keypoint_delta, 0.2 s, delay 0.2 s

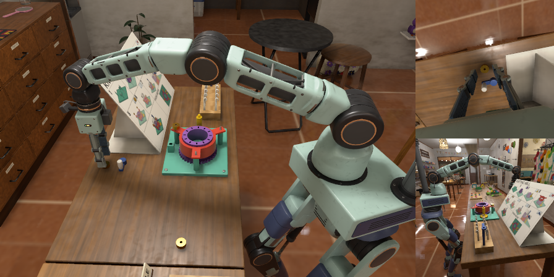R -327 664 733, 0 100 -1, -3 1 100, 45. Base. Camera 1573, 0 63 78, 100 0 0

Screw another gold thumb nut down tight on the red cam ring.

R500510498500499506500499496
